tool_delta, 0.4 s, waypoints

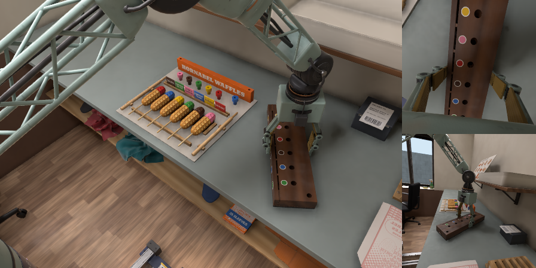R 241 805 654, -1 100 0, 100 1 -10, 119. Camera 1622, -5 74 67, 100 7 0

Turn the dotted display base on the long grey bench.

R496500487500500470490
